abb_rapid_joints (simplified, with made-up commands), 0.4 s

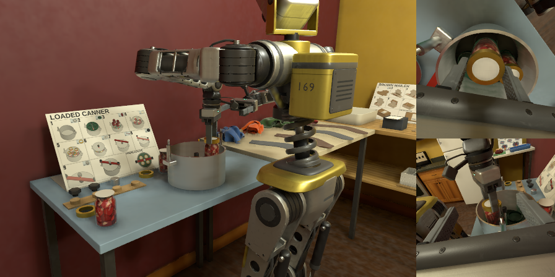R joints 57 62 -77 92 -18 68 -105, 394 -148 261, -17 98 -12, 98 18 0, 100. L joints 91 13 -104 102 87 -76 -60, 369 -7 171, 0 0 -100, -50 86 0, 59. Torso joints 480. Base. Camera -482 821 469, 70 -67 -24, -69 -73 0
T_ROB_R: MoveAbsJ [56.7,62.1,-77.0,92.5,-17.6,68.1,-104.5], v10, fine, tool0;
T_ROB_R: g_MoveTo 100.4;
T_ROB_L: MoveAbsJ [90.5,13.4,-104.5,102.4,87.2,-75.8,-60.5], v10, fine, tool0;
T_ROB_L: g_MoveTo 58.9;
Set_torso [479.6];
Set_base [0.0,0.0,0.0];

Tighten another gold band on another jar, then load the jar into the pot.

T_ROB_R: MoveAbsJ [56.7,62.1,-77.1,92.6,-17.6,68.0,-104.6], v10, fine, tool0;
T_ROB_L: MoveAbsJ [85.4,12.7,-106.8,100.1,81.9,-73.4,-36.9], v150, fine, tool0;
T_ROB_L: g_MoveTo 48.6;
